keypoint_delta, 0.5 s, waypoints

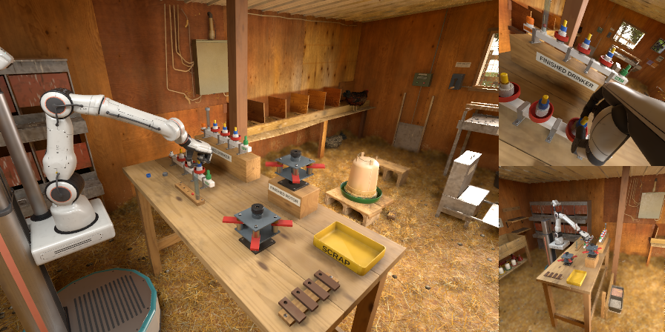R -260 560 1243, -6 98 17, 78 -6 63, 7, tips 24 46 153, 26 85 155, 9 64 89, -14 61 80, -31 60 72. Base. Camera 1522, 0 41 91, 100 0 0

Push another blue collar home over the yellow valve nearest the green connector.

R500512501503500503491501494t504532485i505471484m500500499r500500500l501500500 B500500500
